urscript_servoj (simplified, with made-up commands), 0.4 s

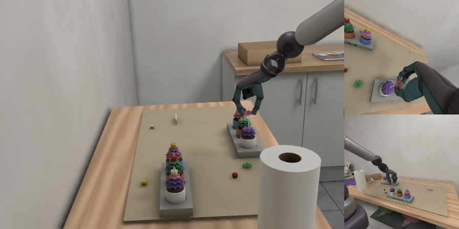R joints -75 28 -76 125 34 16 1, 476 28 152, 0 0 -100, 93 -38 0, 19, tips 15 29 124, 24 63 126, 6 64 125, -10 43 56, -22 42 51. Torso joints 719. Base. Camera 623 1150 575, 8 -93 -36, -100 -6 -5
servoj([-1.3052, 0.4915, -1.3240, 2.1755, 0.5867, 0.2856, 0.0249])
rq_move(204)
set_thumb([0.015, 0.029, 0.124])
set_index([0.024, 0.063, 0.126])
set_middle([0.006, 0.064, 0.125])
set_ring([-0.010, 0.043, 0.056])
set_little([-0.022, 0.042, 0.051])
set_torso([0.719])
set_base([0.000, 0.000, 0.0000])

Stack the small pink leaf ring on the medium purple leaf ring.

servoj([-1.3244, 0.5186, -1.3199, 2.1725, 0.5999, 0.2922, 0.0570])
rq_move(242)
set_thumb([0.016, 0.040, 0.121])
set_index([0.023, 0.056, 0.124])
set_middle([0.006, 0.059, 0.123])
set_little([-0.021, 0.042, 0.051])
